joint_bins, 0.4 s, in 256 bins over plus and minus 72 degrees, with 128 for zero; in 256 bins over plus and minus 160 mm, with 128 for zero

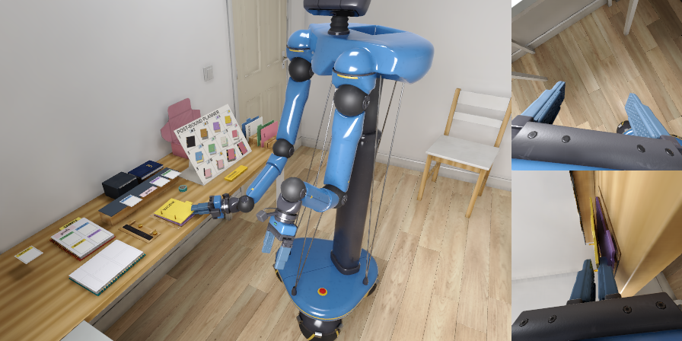R joints -36 17 53 -99 -52 16, 642 -23 29, 96 -27 -9, -11 -6 -99, 11. L joints 34 4 125 0 -102 149, 444 457 142, 39 25 -89, 10 -97 -23, 94. Torso joints 642. Base. Camera 683 1201 919, -22 -83 -51, -96 28 -4

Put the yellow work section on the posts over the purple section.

128 127 130 129 128 127 49 128 128 128 128 128 128 255 128 128 128 128
